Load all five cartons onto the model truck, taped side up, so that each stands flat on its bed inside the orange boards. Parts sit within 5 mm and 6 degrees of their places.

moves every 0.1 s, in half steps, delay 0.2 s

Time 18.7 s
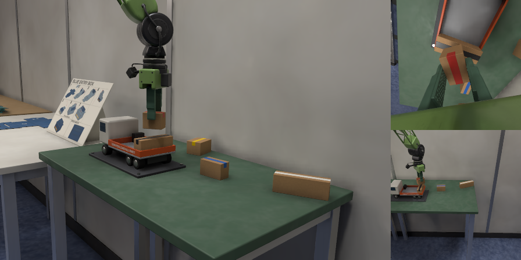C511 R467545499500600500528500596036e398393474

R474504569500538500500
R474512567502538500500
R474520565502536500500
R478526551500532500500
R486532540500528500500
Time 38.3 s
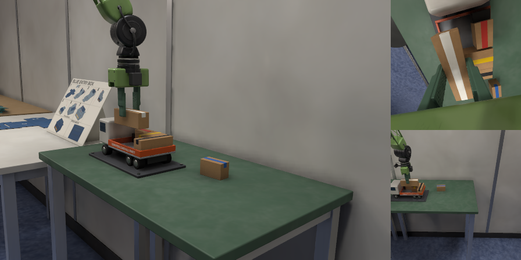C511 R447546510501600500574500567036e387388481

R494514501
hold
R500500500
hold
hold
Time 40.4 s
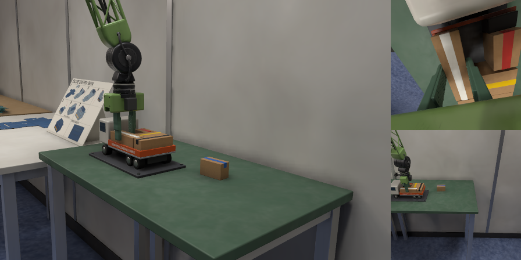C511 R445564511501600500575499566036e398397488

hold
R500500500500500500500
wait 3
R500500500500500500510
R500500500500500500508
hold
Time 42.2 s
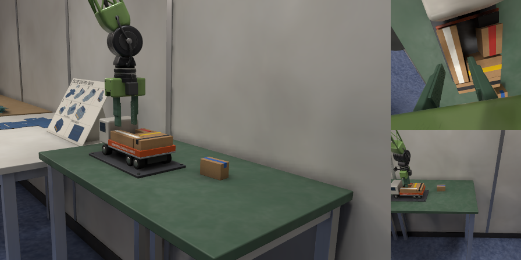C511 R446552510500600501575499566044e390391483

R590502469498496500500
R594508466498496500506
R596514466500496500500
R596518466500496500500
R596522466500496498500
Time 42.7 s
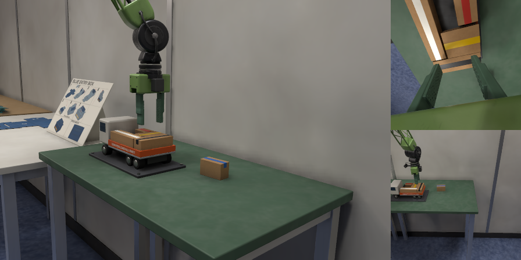C511 R467549502500600500573500568060e400395478

R594524467500496498500
R592526467500496498500
R585526470498496498500
R577526473
R566524477500498500500
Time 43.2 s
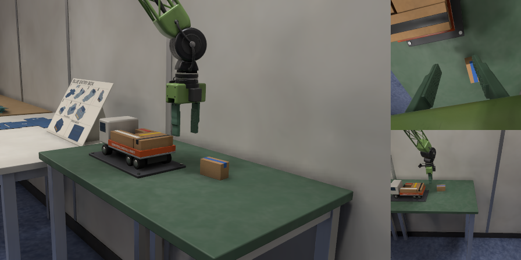C511 R493555493500600501570500571060e417407473

R553520482500498500500
R538520488
R526514492500498498500
R515512494
R507506497
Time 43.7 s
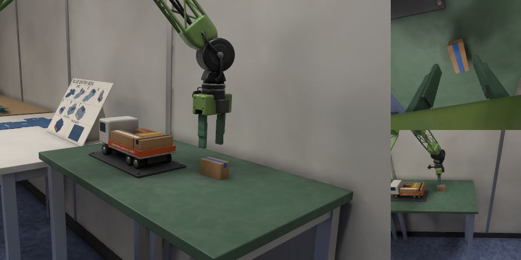C511 R509561487499600500569501573060e429417470

hold
hold
R500514500
R500528500
R500538500
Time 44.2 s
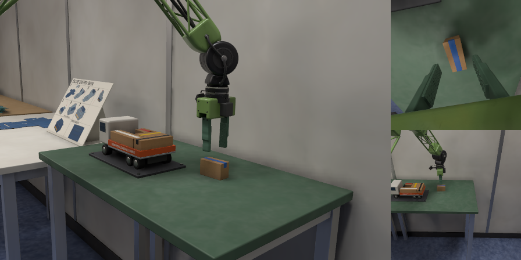C511 R511563486500600500568500573060e430419470

R500538500
R500532500
R500520500
R498508500
hold
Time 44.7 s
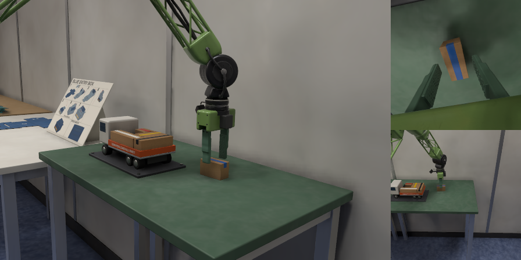C511 R511572486500600500568500573060e434424470

hold
R502500500500500500468
hold
hold
hold
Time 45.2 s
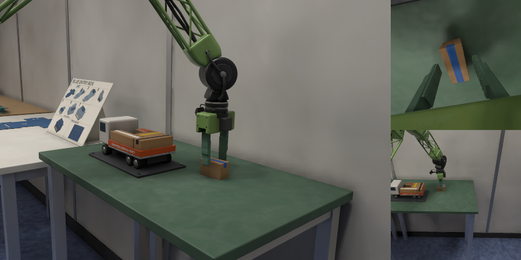C511 R511573487500600500568500573059e435424470

hold
hold
hold
R500500500500500500490
hold
hold
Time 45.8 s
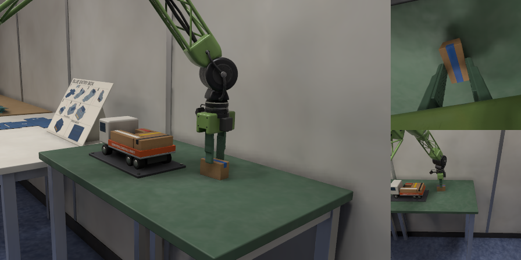C511 R511573487500600500568500573036e435424470

hold
hold
R498482502
R496462501
R489440504500502500500
R480428511
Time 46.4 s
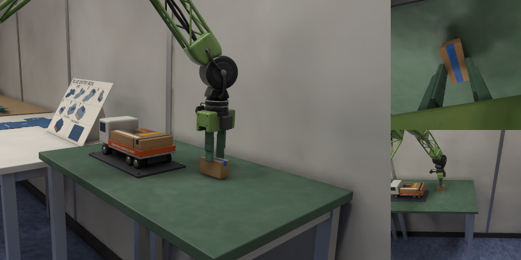C511 R511571487500600500568500573035e434423470

R465420521500502500500
R447416529500504500500
R432426536500504500500
R421440543500504502500
R414456546500504502500
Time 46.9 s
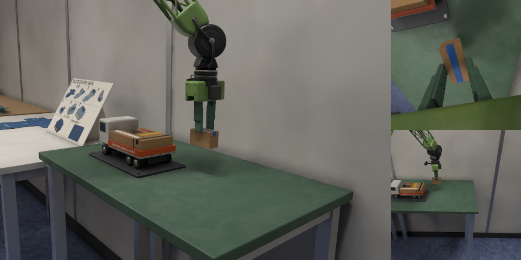C511 R502550492501600500570499571035e421410471

R410466549
R407478551500504500500
R405488551
R405496551500504502500
R407502551
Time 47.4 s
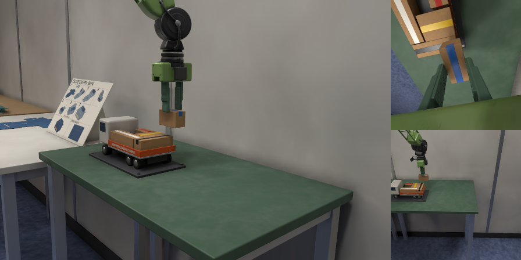C511 R478541505501600500573499569035e402396477

R414510546500502502500
R425516539
R441518532502502500500
R453520527502504500500
R467518517
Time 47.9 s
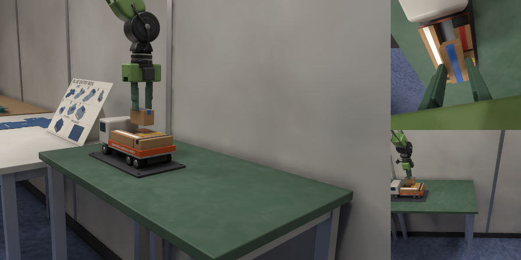C511 R455543517500600500574500567035e390390484

R478516511
R491508505
hold
R500500500
R500500500
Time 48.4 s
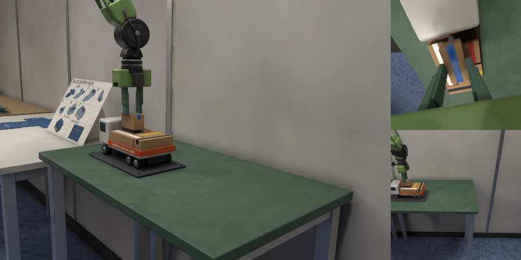C511 R449547521500600500575500566035e388390488

R500502500
R498506500
R498512500500500502500
R500520500
R502526498
R500526498
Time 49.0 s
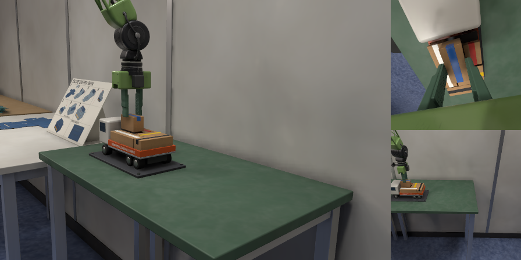C511 R448549521499600500575500566035e389391488

R500526498
R500524500
R502522500
R500518500
R500516500
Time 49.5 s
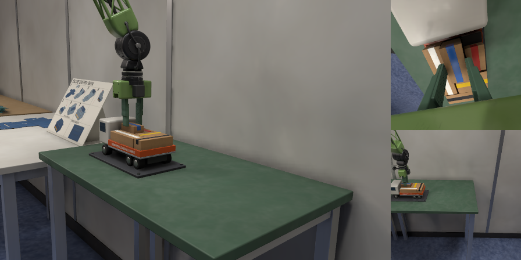C511 R449556521499600500575501566035e393395491

R500512500
R500510500
hold
hold
hold
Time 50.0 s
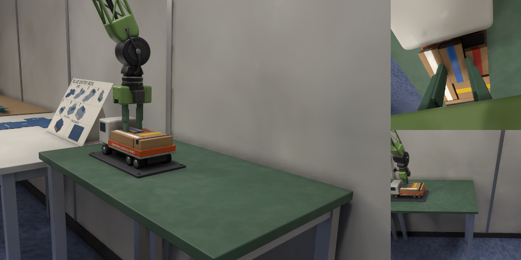C511 R449559521499600500575500566035e396397492

R500500500500500500510
R500500500500500500504
hold
hold
R500492500
R500476500
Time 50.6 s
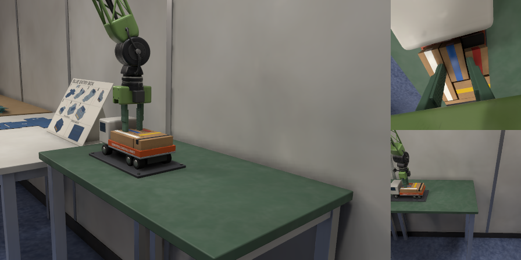C511 R449559521499600500575500566040e396397492

R500456500500500500540
R500438500498500500540
R500426500500500500540
R498418500500500500540
R500424500500500500540
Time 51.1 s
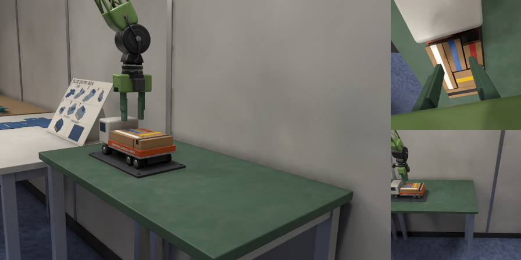C511 R449550521500600500575501566048e390392489

R502436502500500500529
R500452500
R500466500
R500480500
hold
